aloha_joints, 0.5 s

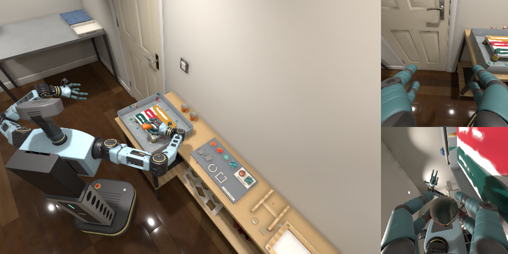R joints 69 109 -92 100 3 82 -100, 349 -367 136, 28 96 -5, -21 1 -98, 37, tips 19 -27 131, 19 27 131, -19 27 131, -19 -27 131. L joints 51 63 -32 128 -105 60 -75, 508 137 197, 64 -57 -52, -67 -74 0, 100, tips 19 58 131, 19 -58 131, -19 -58 131, -19 58 131. Torso joints 603. Base. Camera -420 -643 1174, 61 0 -79, 11 -99 8
[0.886, 1.098, -0.562, 2.236, -1.831, 1.044, -1.312, 0.89, 0.019, 0.058, 0.131, 0.019, -0.058, 0.131, -0.019, -0.058, 0.131, -0.019, 0.058, 0.131, 1.210, 1.900, -1.604, 1.751, 0.053, 1.437, -1.750, 0.33, 0.019, -0.027, 0.131, 0.019, 0.027, 0.131, -0.019, 0.027, 0.131, -0.019, -0.027, 0.131, 0.603, 0.000, 0.000, 0.000]

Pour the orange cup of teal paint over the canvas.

[0.886, 1.098, -0.562, 2.236, -1.832, 1.044, -1.312, 0.89, 0.019, 0.058, 0.131, 0.019, -0.058, 0.131, -0.019, -0.058, 0.131, -0.019, 0.058, 0.131, 1.189, 1.939, -1.639, 1.679, 0.085, 1.567, -1.748, 0.34, 0.019, -0.027, 0.131, 0.019, 0.027, 0.131, -0.019, 0.016, 0.128, -0.019, -0.016, 0.129, 0.603, 0.000, 0.000, 0.000]
